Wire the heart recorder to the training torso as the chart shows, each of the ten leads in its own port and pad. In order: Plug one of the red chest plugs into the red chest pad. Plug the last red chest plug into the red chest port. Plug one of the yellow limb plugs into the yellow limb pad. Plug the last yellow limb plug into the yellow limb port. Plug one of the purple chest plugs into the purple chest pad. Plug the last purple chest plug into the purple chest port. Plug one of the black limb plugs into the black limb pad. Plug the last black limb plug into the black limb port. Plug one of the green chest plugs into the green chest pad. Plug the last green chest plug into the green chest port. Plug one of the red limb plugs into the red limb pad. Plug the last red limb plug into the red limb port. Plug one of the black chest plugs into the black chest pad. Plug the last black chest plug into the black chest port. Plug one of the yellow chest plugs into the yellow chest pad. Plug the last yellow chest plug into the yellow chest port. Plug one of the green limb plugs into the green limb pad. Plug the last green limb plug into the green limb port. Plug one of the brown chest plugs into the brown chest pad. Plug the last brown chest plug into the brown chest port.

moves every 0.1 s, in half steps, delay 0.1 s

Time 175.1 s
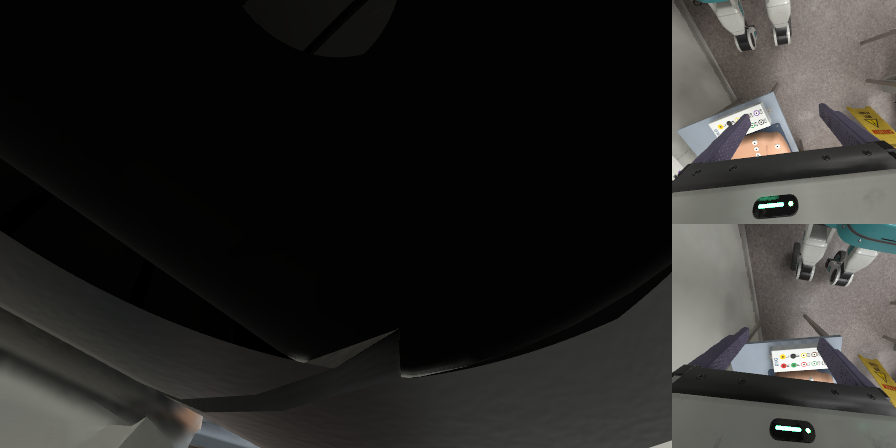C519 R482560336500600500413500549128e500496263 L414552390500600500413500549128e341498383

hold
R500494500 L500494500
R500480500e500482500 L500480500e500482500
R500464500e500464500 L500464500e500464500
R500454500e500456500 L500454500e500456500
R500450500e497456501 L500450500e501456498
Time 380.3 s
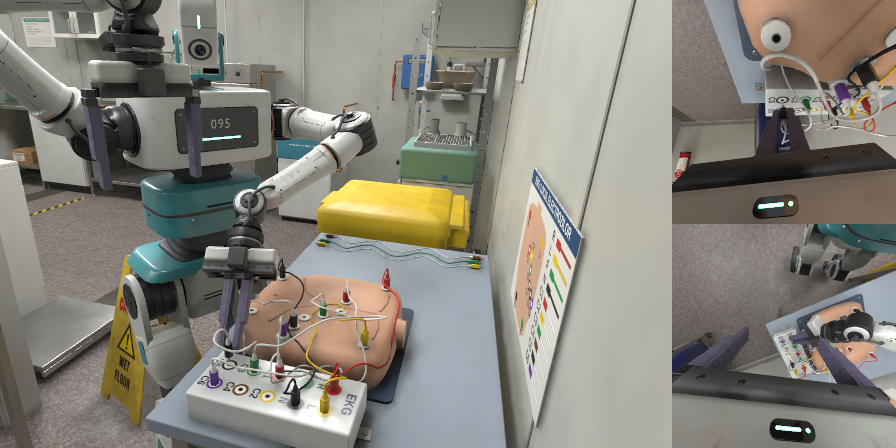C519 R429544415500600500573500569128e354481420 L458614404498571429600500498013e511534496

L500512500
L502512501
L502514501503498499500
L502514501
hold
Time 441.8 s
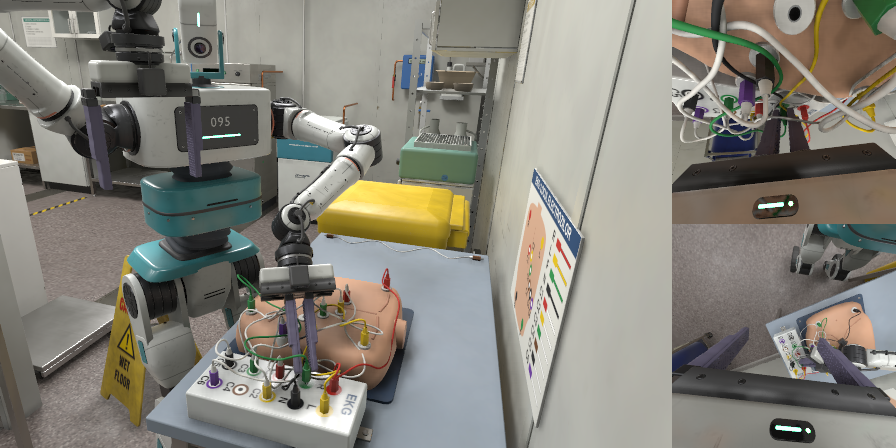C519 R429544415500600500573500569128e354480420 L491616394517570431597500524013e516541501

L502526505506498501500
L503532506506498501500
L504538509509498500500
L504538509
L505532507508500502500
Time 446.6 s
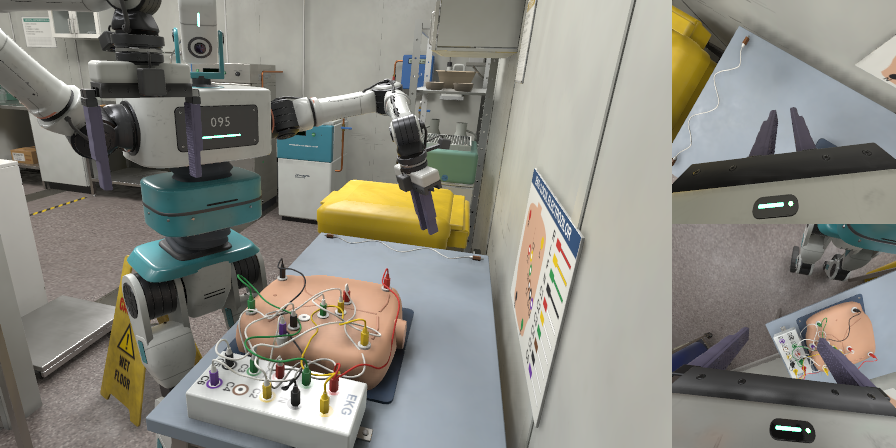C519 R429544415500600500573500569128e354480420 L563594508535593513536499407024e535518573

L556512578505530478500
L555514579505528478500
L558518579504528475500
L558522579503528474500
L557526576500528475500
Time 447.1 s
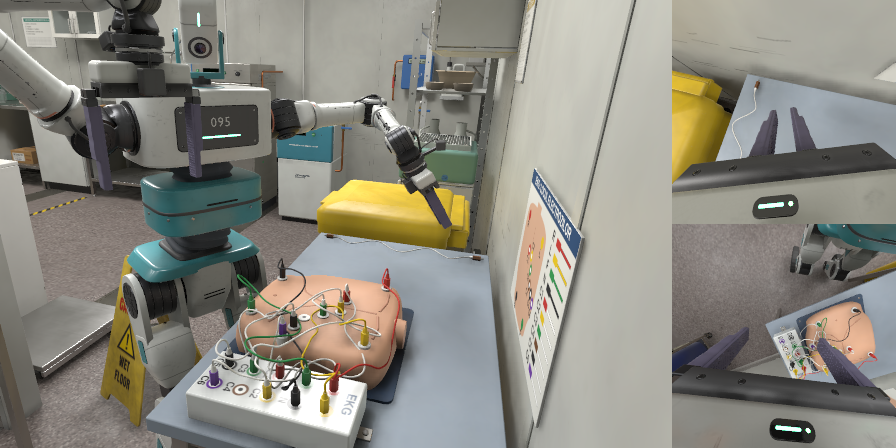C519 R429544415500600500573500569128e354480420 L578597530557582504508500400024e525531600

L555530575499528477500e418542581
L553538574499528477500
L551546570497530476500
L543556559494528477500
L532564547493524478500e474504515
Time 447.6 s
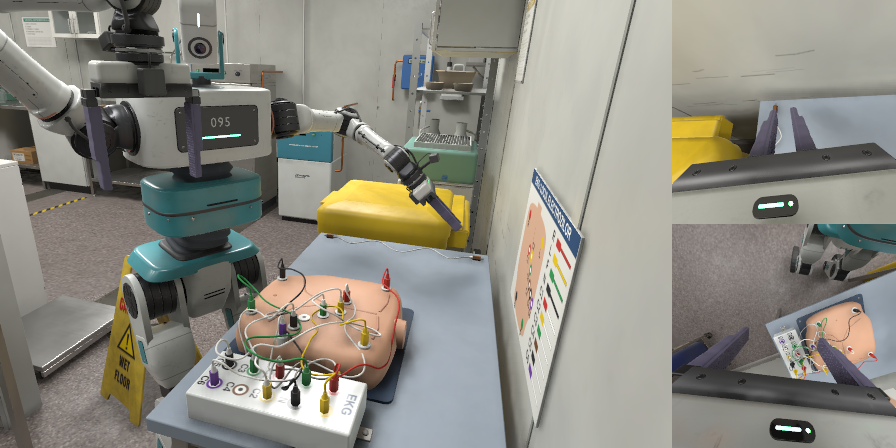C519 R429544415500600500573500569128e354480420 L593607551573567486480500402024e504541620

L519564528494518486500e497502501
L508554511498512492500e507506495
L504530502
hold
L501500498500500500500
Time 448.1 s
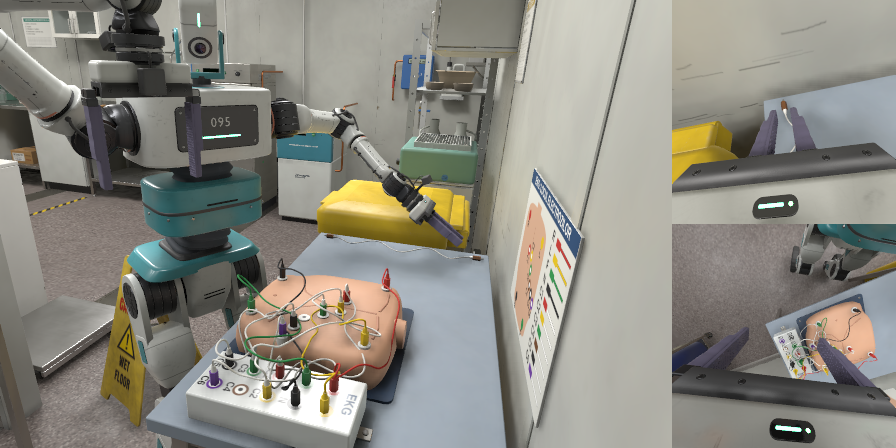C519 R429544415500600500573500569128e354480420 L598622558577557472466500406024e501543622

hold
L505500498500500500505
L528506490e530490482
L551512482500498500500e564482457
L560516478e571474447
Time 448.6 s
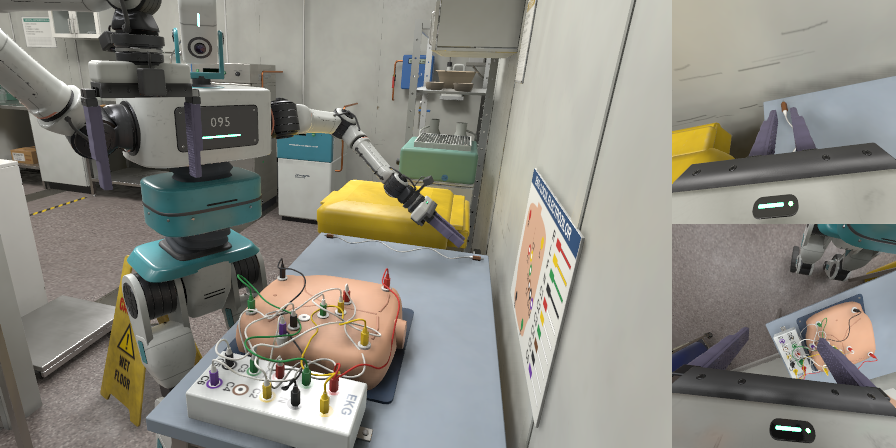C519 R429544415500600500573500569128e354480420 L601622557577557472466500406024e504542620

L551522482e567476443
L531528489500498500500e550484454
L511532497e532492465
L500528500
L499522502
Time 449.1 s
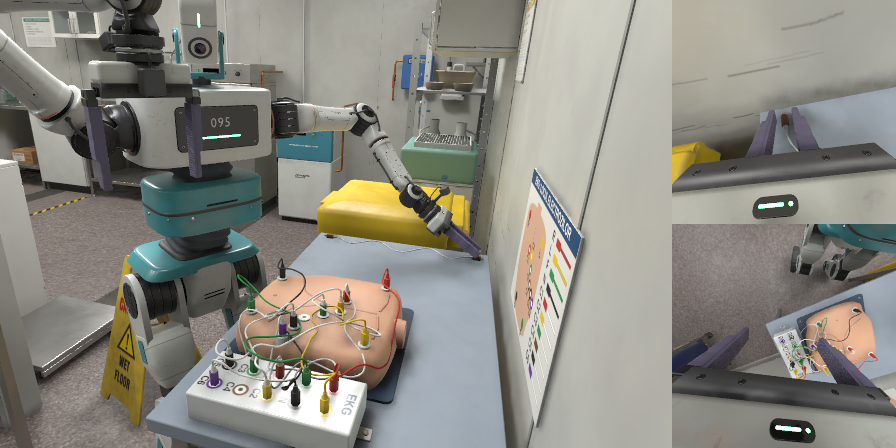C519 R429544415500600500573500569128e354480420 L611628553577557473467500406029e519537607

hold
L500504500
hold
hold
L500502500500500500470
hold
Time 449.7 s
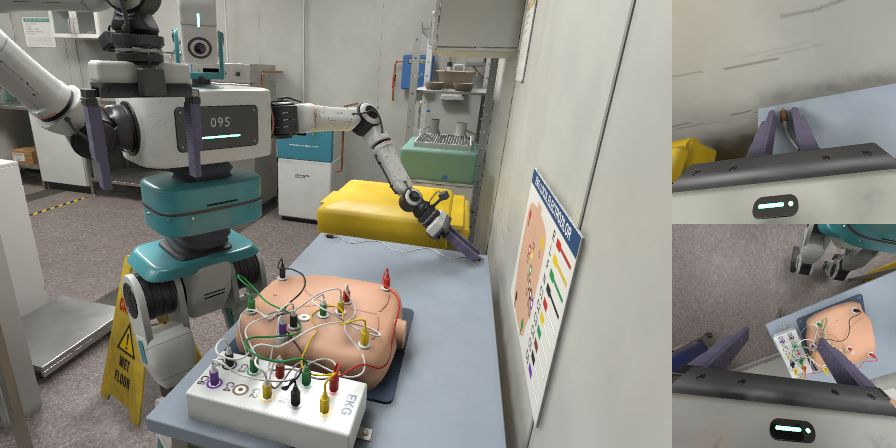C519 R429544415500600500573500569128e354480420 L611632553578557473468500405029e521537604

hold
hold
hold
hold
L500498500
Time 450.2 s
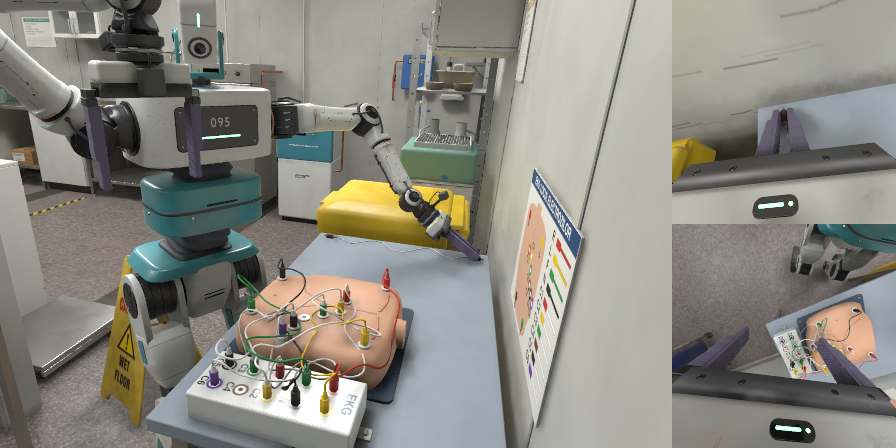C519 R429544415500600500573500569128e354480420 L611632553578557473468500405013e521537604

L500474500503496504500
L499444497502492505500e468500539
Re502498501 L493432492502490510500e470494534
L488430489502486513500e481490522
L483430484505482516500e491492513
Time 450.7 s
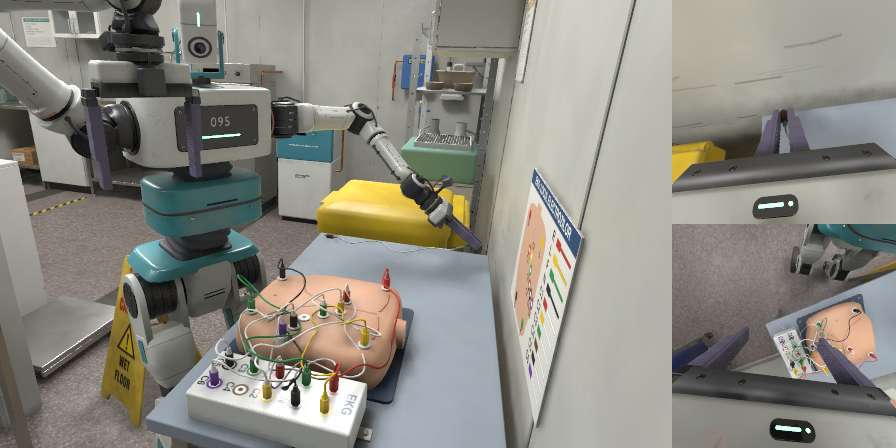C519 R429544415500600500573500569128e354480420 L610620552576561479474500403013e516537610

L476420473504478518500e501494503
L463420467505476521500
L453424457504474522500
L444432447501472523500
L436440441501472523500
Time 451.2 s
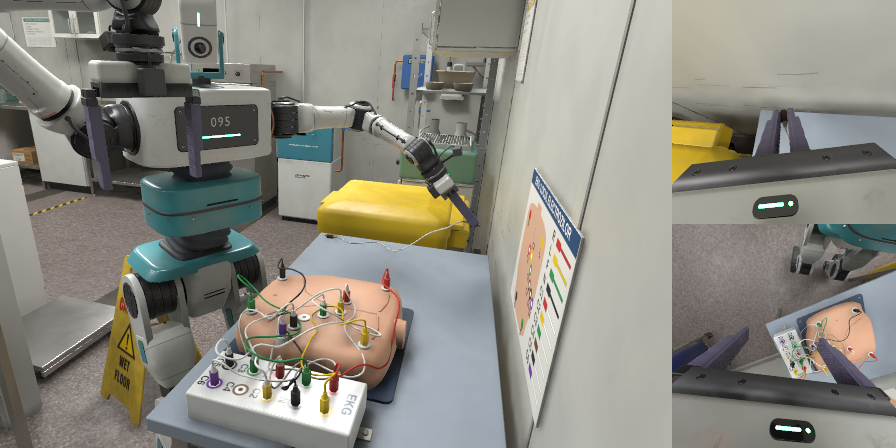C519 R429544415500600500573500569128e354480420 L600599543566575497496500400013e517535609

L432448436499472522500
L429458433498470524500
L427466429496470525500
L423474427494470524500
L423480427495470522500e535474419
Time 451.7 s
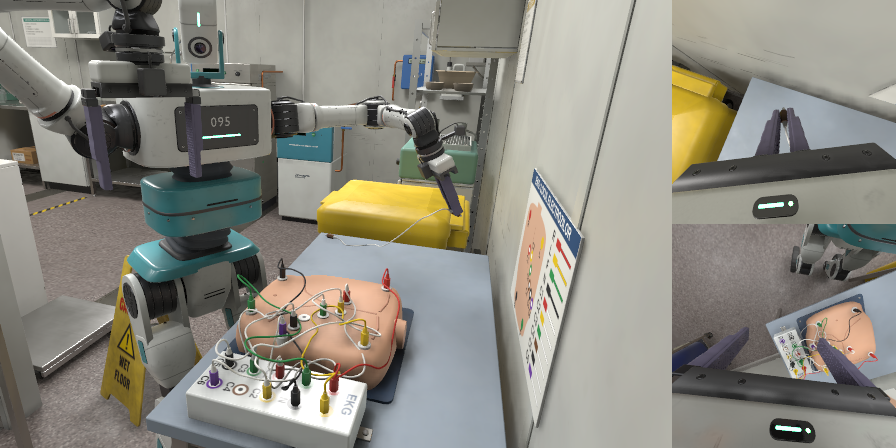C519 R429544415500600500573500569128e354480420 L581587525546588510522500403013e529531593

L422486426495470522500e528472422
L422490426492470523500
L422494426489472521500
L420498425489472521500
L420500425486472522500
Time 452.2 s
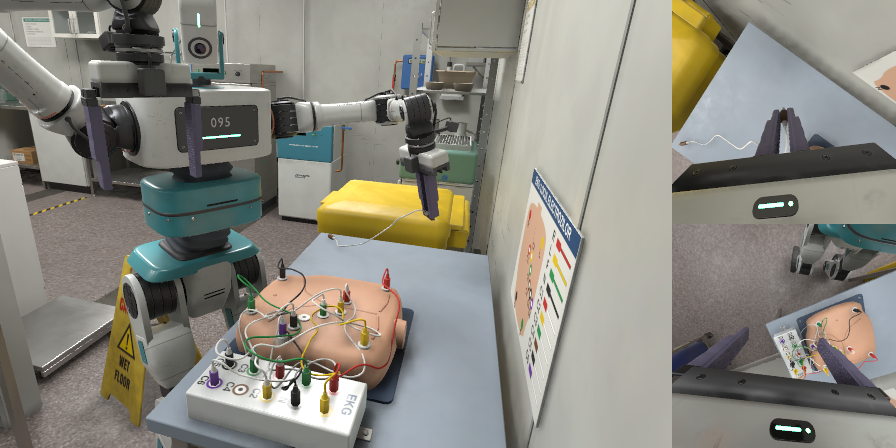C519 R429544415500600500573500569128e354480420 L559584504523596513549500413013e537525572

L422500426484472521500
L422500426485472519500e504498454
L420500425485472519500e502496458
L420500425483472518500e501500464
L420500425482470517500e500504466
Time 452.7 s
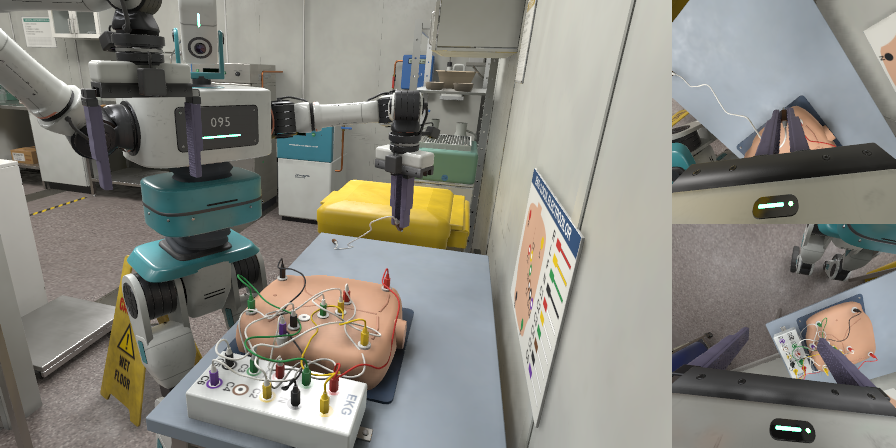C519 R429544415500600500573500569128e354480420 L537583484502600503570500429013e538525558

L419500427481470515500e500512466
L420500425479472514500
L422500426479472514500
L422500426479472514500
L420500425477472513500
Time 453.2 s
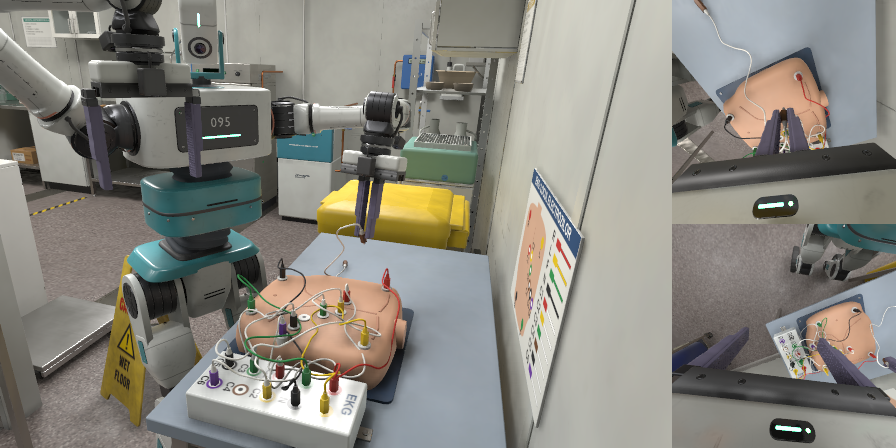C519 R429544415500600500573500569128e354480420 L517584465492599485586500449013e538527548

L420500425476472510500
L421500428477472508500e491504457
L424508430477472508500e490504456
L436534438476472507500
L450562453475472505500
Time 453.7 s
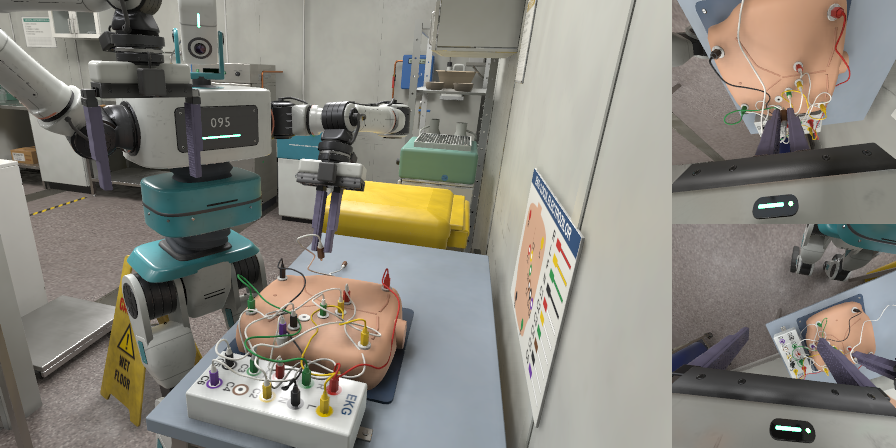C519 R429544415500600500573500569128e354480420 L493585443491591460597500476013e536530536

L472580471478472504500
L491586486480476503500
L500570484486484501500
L501546478491490500500
L502522483
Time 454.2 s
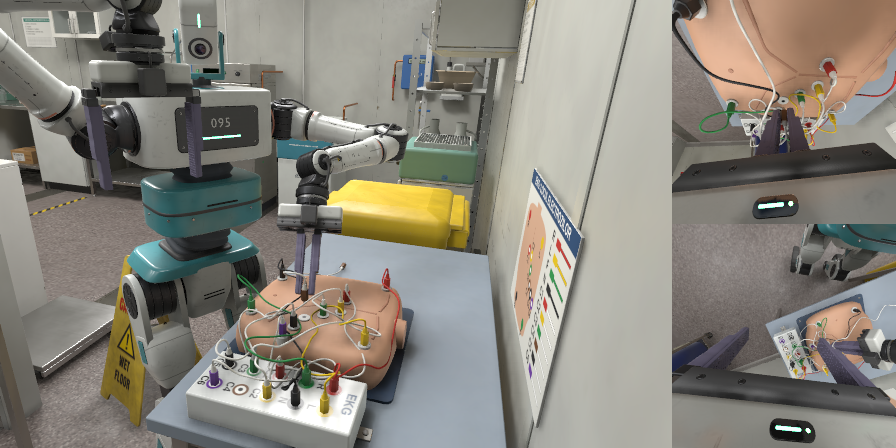C519 R429544415500600500573500569128e354480420 L487605435498583444600500497013e535544533

hold
L502500501
hold
L500502500
L500510500
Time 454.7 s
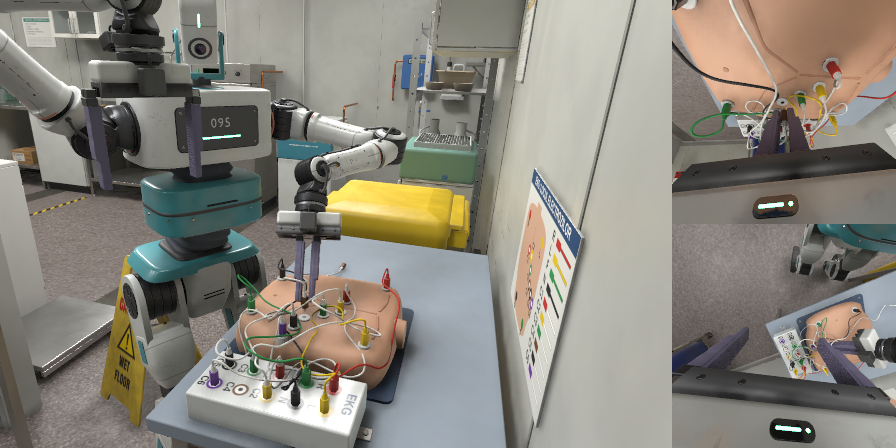C519 R429544415500600500573500569128e354480420 L487606434499582443600500498013e534546532

L499516502
L500516500
L500512500
L501512503
L503516504
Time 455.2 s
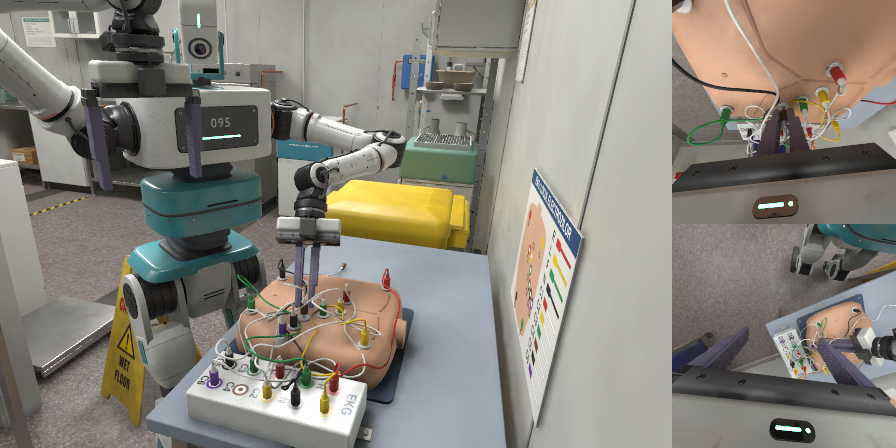C519 R429544415500600500573500569128e354480420 L487610434499582443600500498013e534548532

L503520506504498500500
L503524506
L504530509509498500500e498500495
L505532512
L505528512510498498500
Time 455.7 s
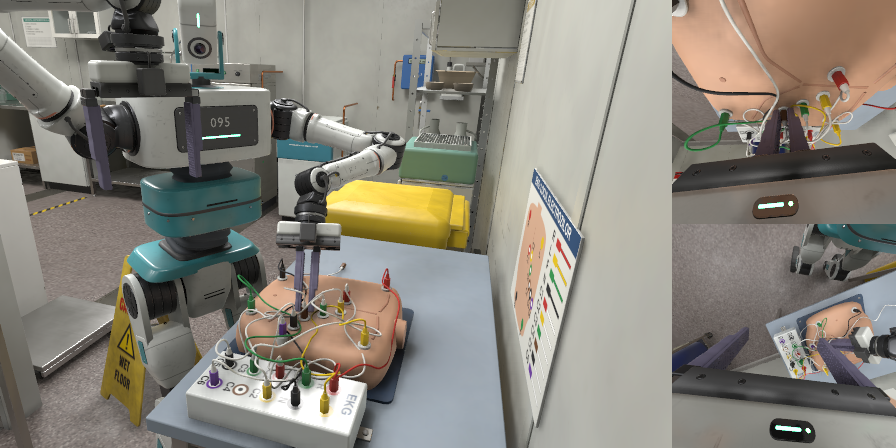C519 R429544415500600500573500569128e354480420 L487612434499582443600500498013e534549532

L505524512510498498500
L502512505504500500500
L502500501500500500500
L500498500
hold
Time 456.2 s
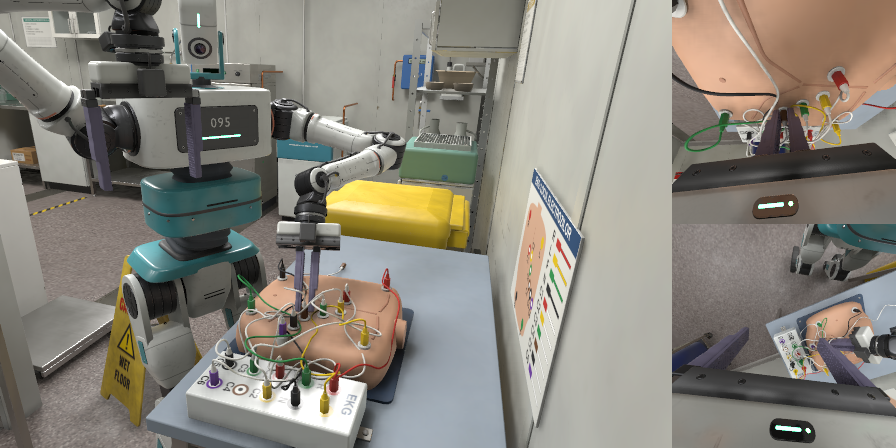C519 R429544415500600500573500569128e354480420 L487612434499582442600500498013e534549532

hold
L500498500500500500511
hold
hold
hold
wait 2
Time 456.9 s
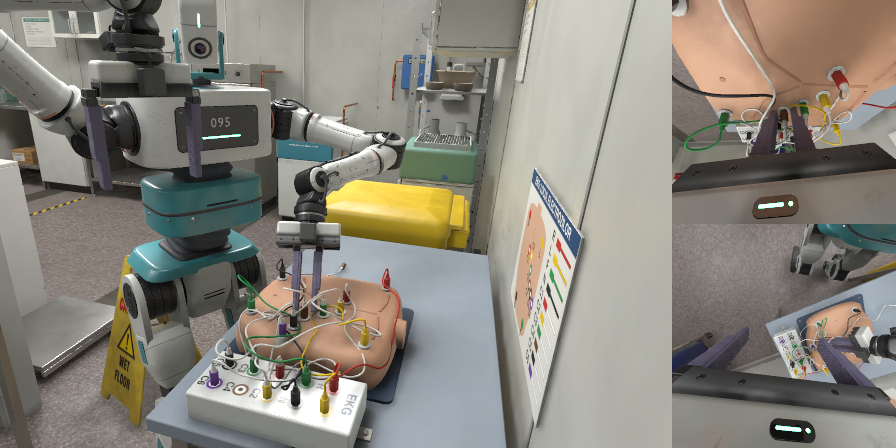C519 R429544415500600500573500569128e354480420 L487612434499582443600500498024e533549532

hold
L500484509
L502458522
L502438530511502501500
L502428535523504499500
L504440548532504499500
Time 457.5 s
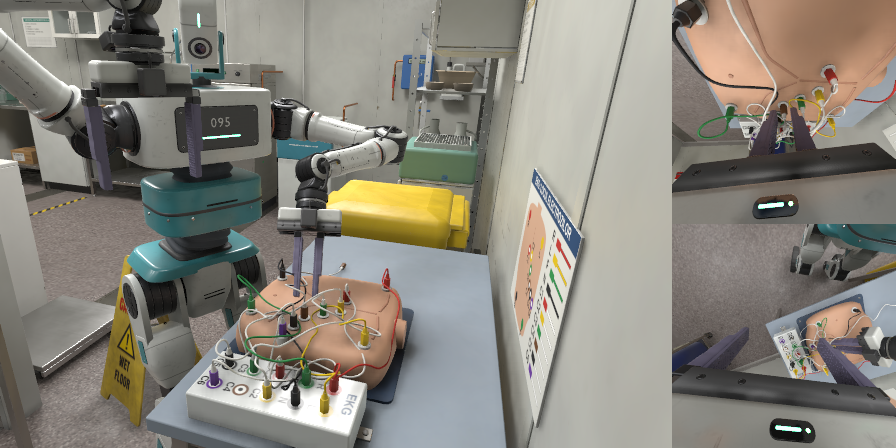C519 R429544415500600500573500569128e354480420 L488604438499584445600500498024e535544534

L509462564537506499500e503444495
L515478574538506498500
L517486577538506498500
L516492579538506498500
L518496580538506498500
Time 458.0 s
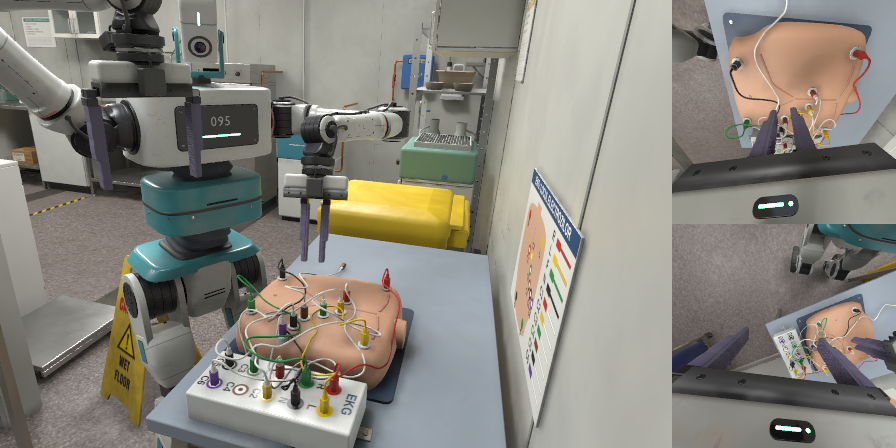C519 R429544415500600500573500569128e354480420 L490593455498597475600500493024e536530534

L519498578539506496500
L517500577539506496500
L517500577537506495500
L517500577537506495500e497486496
L516504579537506495500e497488496
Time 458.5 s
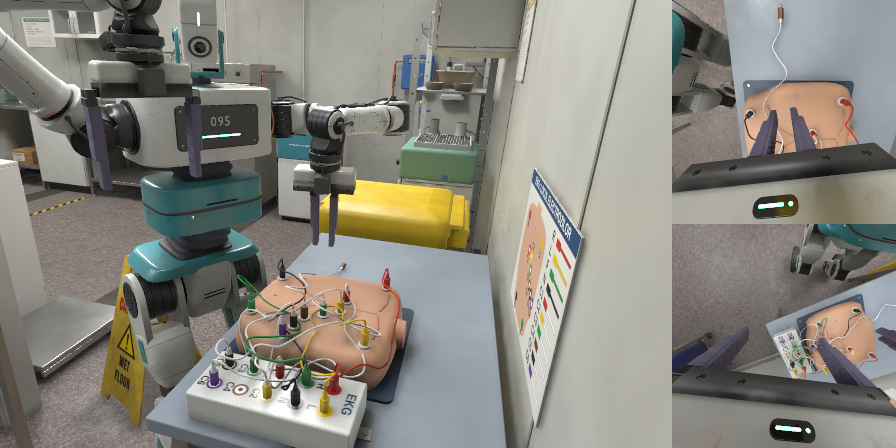C519 R429544415500600500573500569128e354480420 L495593477501600509599500487024e535527534

L517508577538504493500e497480496
L518512576536504492500e493468492
L517518575536506492500e492468489
L516526572537506495500e490478481
L515536569537506495500e491496475
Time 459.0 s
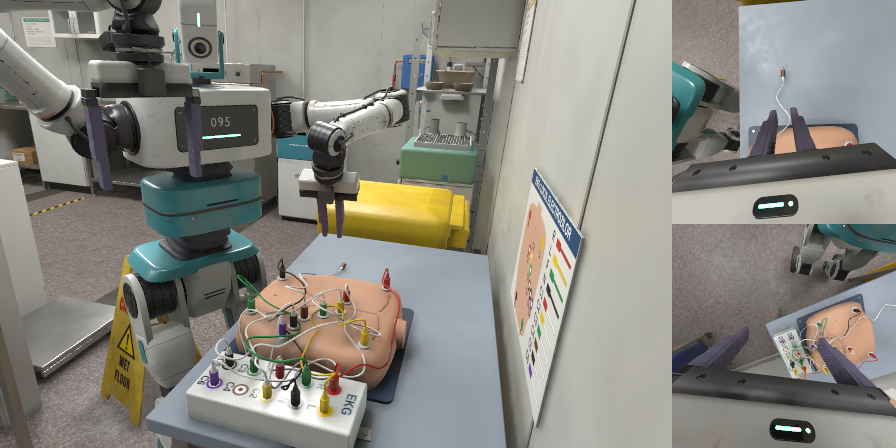C519 R429544415500600500573500569128e354480420 L500595499508590542598500482024e534521532

L514546562536506492500
L513556552534506491500
L510564540534506491500
L507570529534506491500
L502568517527504492500
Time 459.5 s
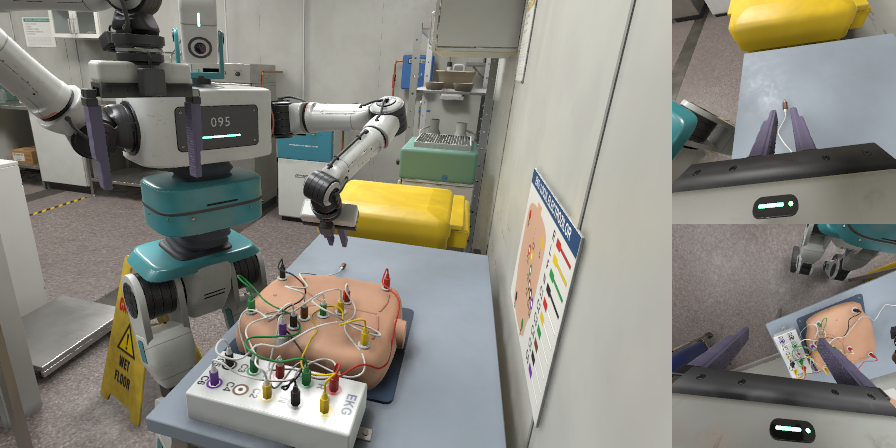C519 R429544415500600500573500569128e354480420 L504609515517570570597500477024e531528522

L501558507516502495500
L501536503508502498500
L500516500
L500504500
hold
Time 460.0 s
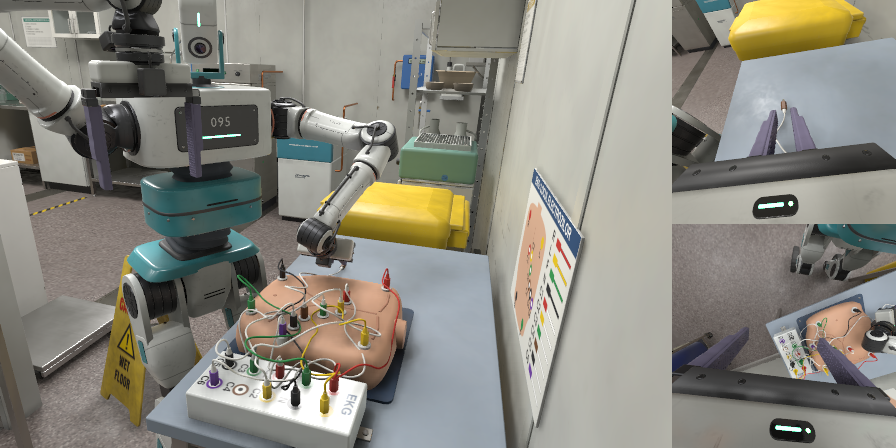C519 R429544415500600500573500569128e354480420 L504622517521557580597500474024e526540514

hold
hold
hold
L498498499
hold
hold
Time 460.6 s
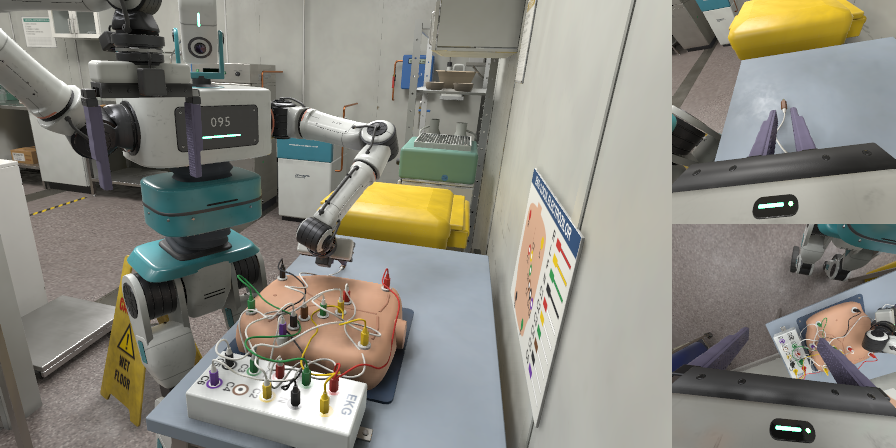C519 R429544415500600500573500569128e354480420 L504622517521557579597500474024e526540514

L502500505500500500505
L509506530
L515512553500502500500e520492531
L514518562
L514522555500502500500
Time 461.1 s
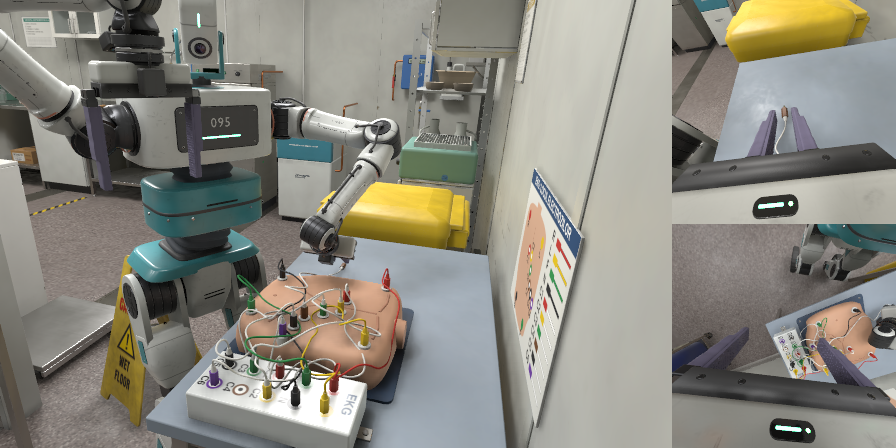C519 R429544415500600500573500569128e354480420 L506623525522557579596500473029e529540517

L510528532
L503532511
L500528500
L498522499
L500512500
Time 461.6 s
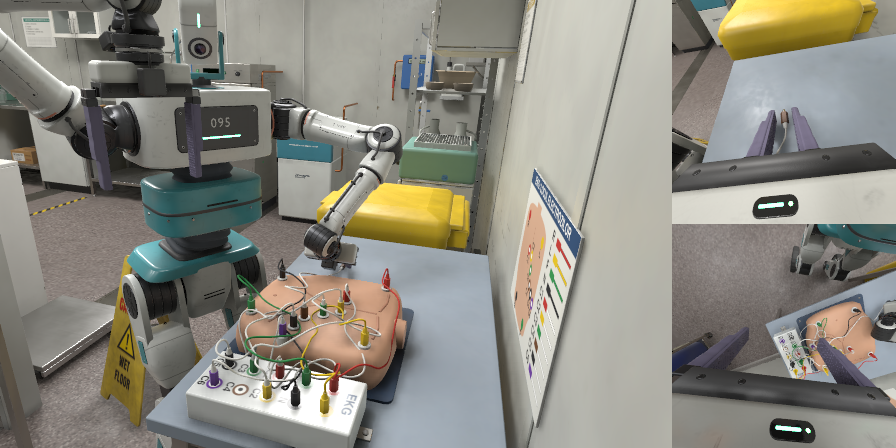C519 R429544415500600500573500569128e354480420 L508630531522557579596500473029e530543521

hold
L501502498
hold
L501502498500500500471
hold
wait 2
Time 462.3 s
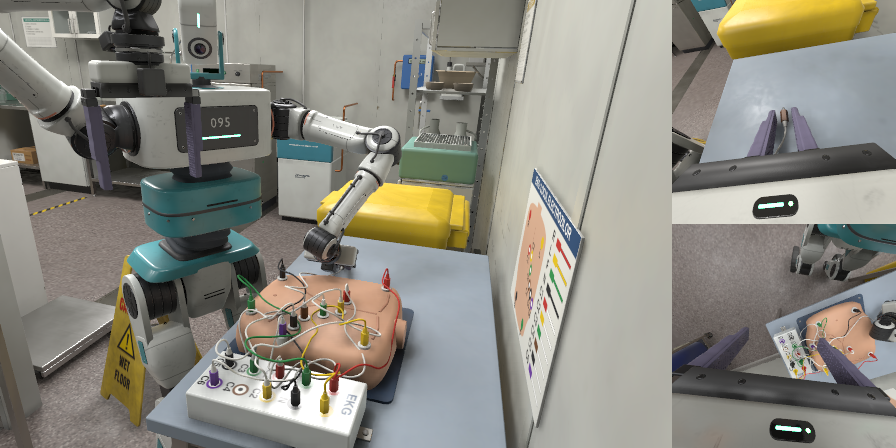C519 R429544415500600500573500569128e354480420 L508632531522557579596500473018e530544521

L499498502497500501500
L498474499489502503500
L498446495481504506500
L498430492475504509500
L496426486469504511500
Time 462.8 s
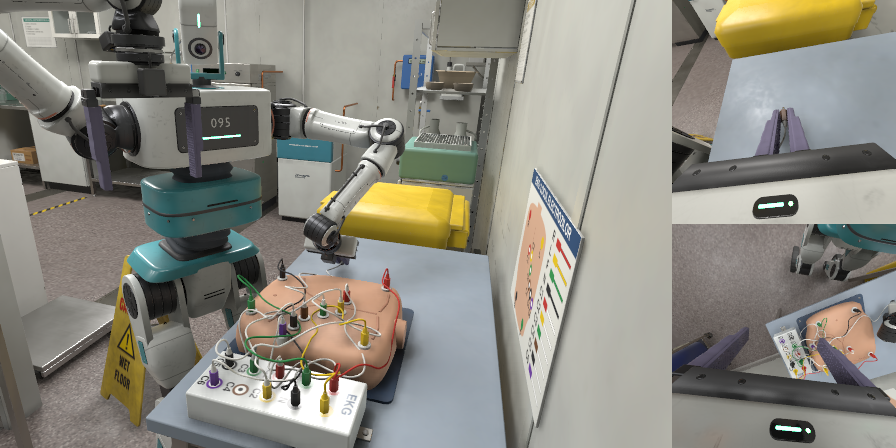C519 R429544415500600500573500569128e354480420 L507626530522564574596500471013e533538526

L493418476467506512500e515424569
L489410462467506512500e505426562
L484412446469506511500e499438545
L480418432471504512500
L476428419473504513500
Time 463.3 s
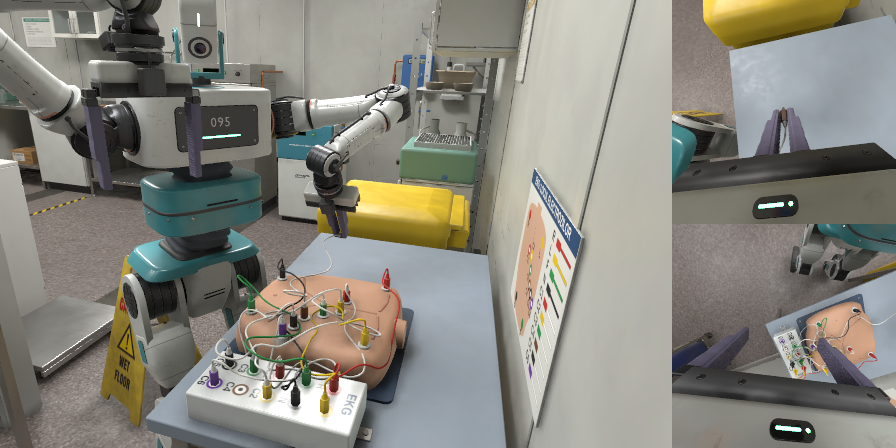C519 R429544415500600500573500569128e354480420 L505603521518586548594499466013e536518544

L472440408474504511500
L471452398474504511500
L469462393475506512500e488480464
L468472390476504510500e485484456
L467480389476504510500e484492450
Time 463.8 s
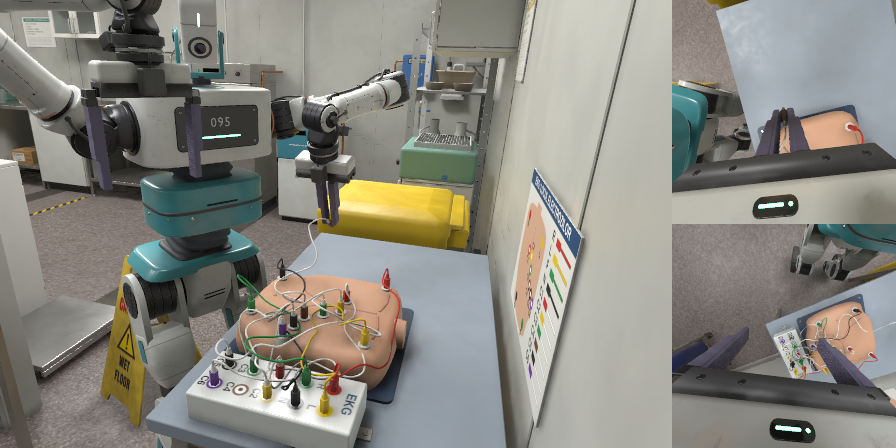C519 R429544415500600500573500569128e354480420 L497587496510596524592500461013e533510540

L467488389476504510500e485500451
L467494387476504510500e485506451
L467498387476504510500e481510447
L467500387476504510500e480512448
L467502387479504509500
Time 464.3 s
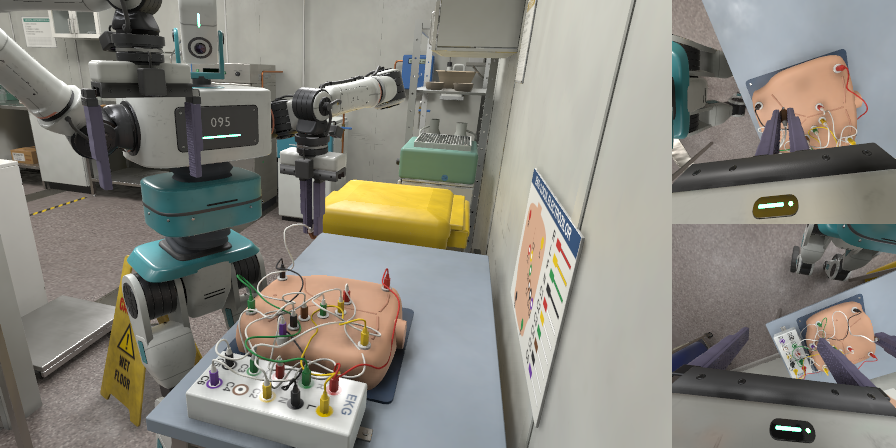C519 R429544415500600500573500569128e354480420 L488583465501600504591501458013e528510525

L467502387479504509500
L467502387479502509500
L467502387479502509500e468516449
L467502387479504509500
L469502388480504507500
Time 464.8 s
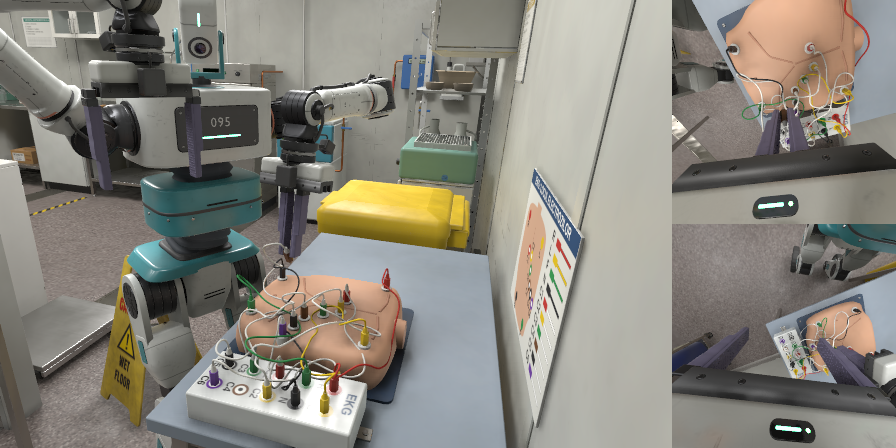C519 R429544415500600500573500569128e354480420 L479583433492599485589501455013e521515509

L469502388482502508500
L467504387482502508500
L470504386480502507500e442526446
L469504388480502507500e436526450
L471518394482502508500e429536451
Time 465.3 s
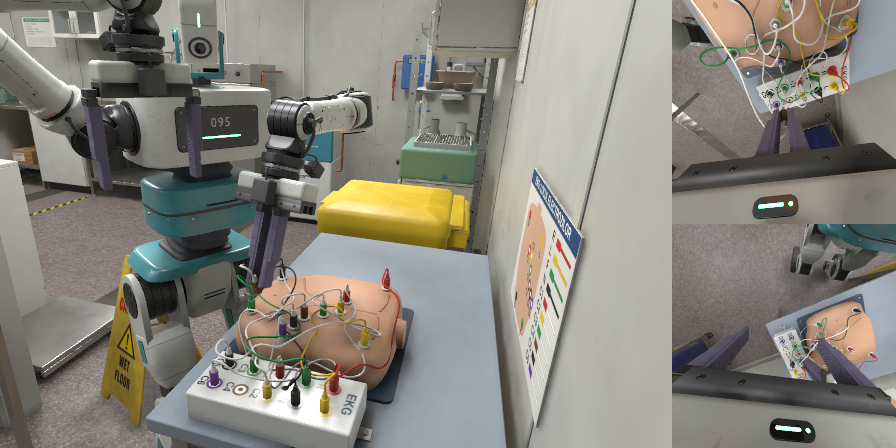C519 R429544415500600500573500569128e354480420 L470583402483594470588501452013e507522494

L474538404482502508500e431546456
L483570434483502507500e464560478
L494596469485502508500e504566502
L503604499485502508500e538564518
L508596518487502507500
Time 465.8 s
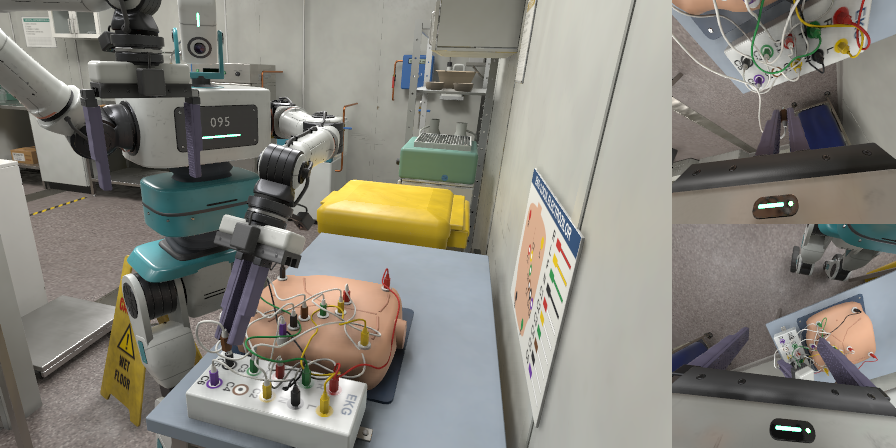C519 R429544415500600500573500569128e354480420 L463597382474587457586500449013e494536485

L512566533491502504500
L512536541495502504500
L507516529499500502500
hold
hold
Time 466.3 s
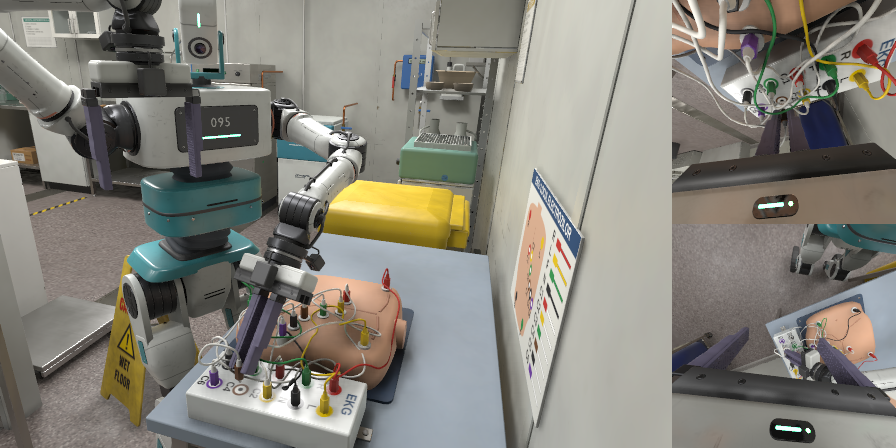C519 R429544415500600500573500569128e354480420 L466612389470582450586500449013e507545494

L500500500
hold
hold
hold
hold
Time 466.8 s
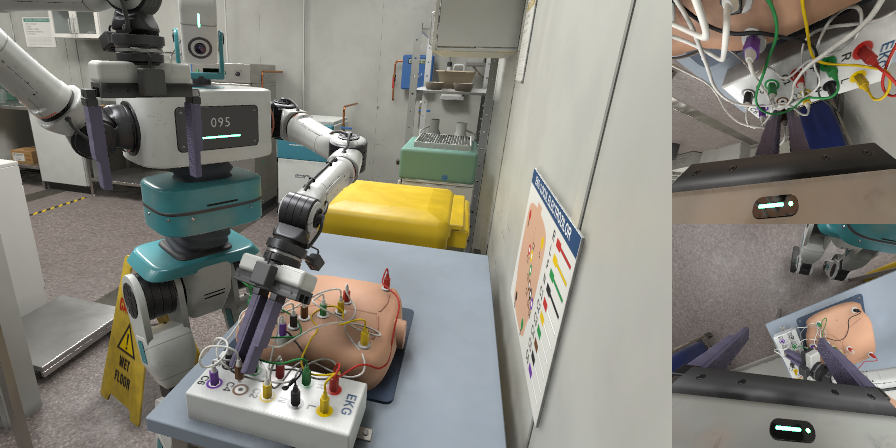C519 R429544415500600500573500569128e354480420 L466612389471582451586500449013e507545494

hold
L500510500
L502520501
L500520500
L500514500
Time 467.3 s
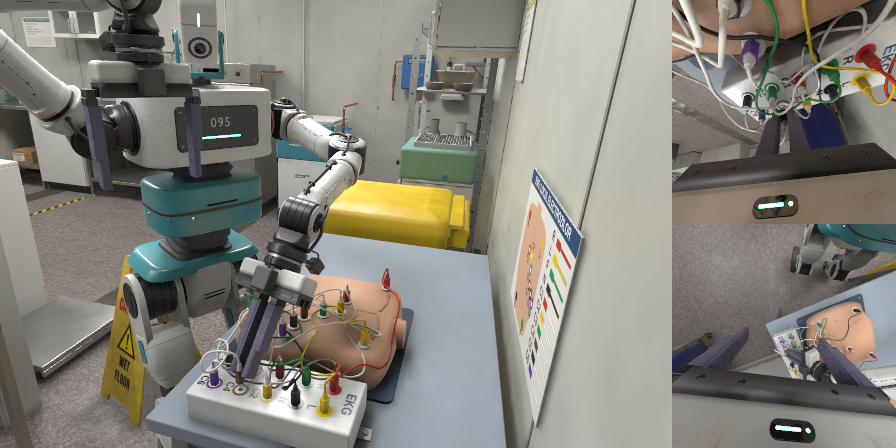C519 R429544415500600500573500569128e354480420 L466615389471582451586500449013e506546494

L501514503
L503516504503500499500
L504520505
L506526506504500497500
L507532508506500497500
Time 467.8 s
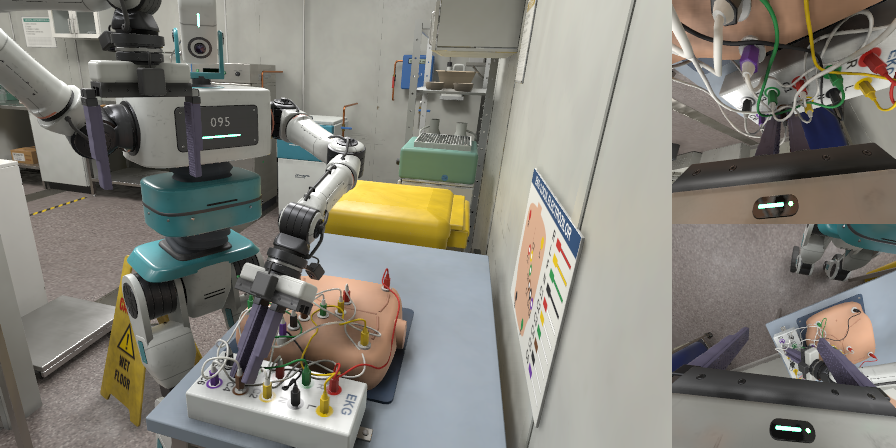C519 R429544415500600500573500569128e354480420 L466617389470582451586500448013e506548494

L509538509509500496500
L509538509510500494500
L509530509509500496500
L504516505504500497500
L502504501500500500500
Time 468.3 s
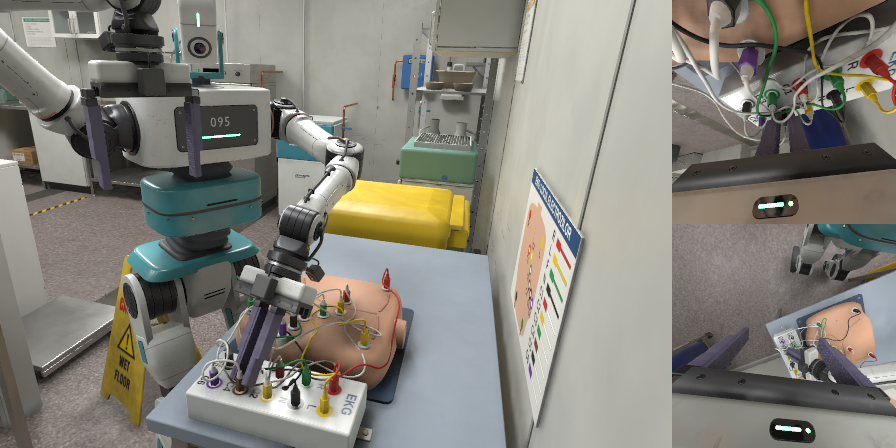C519 R428544415500600500573500569128e354480420 L466618389470582451585500448013e505549493

L500500500
L500500500500498500500
hold
hold
L500500500500500500510
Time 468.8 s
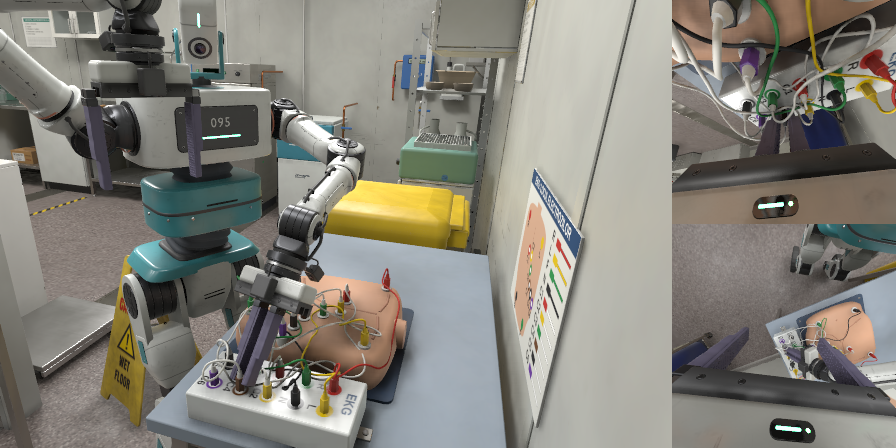C519 R429544415500600500573500569128e354480420 L466618389471582451586500449013e506549494

L500500500500500500506
hold
hold
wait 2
L499496497
L492474489e493480492
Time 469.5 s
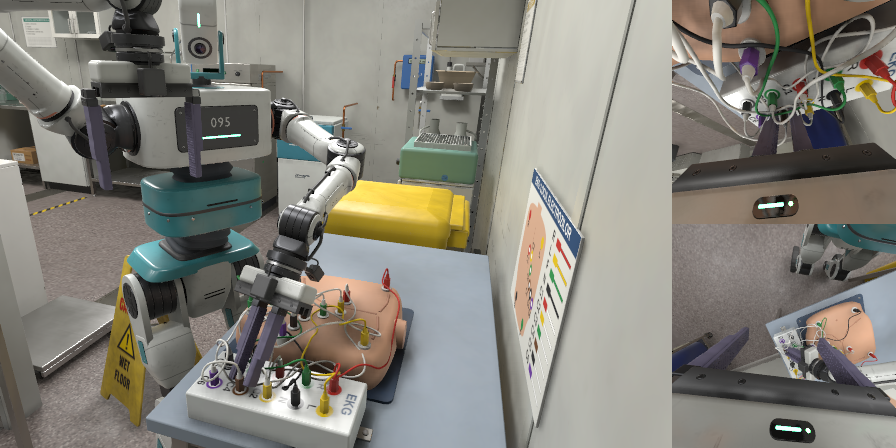C519 R429544415500600500573500569128e354480420 L466618389471582451586500449019e505549494

L488452480
L491466484
hold
hold
hold
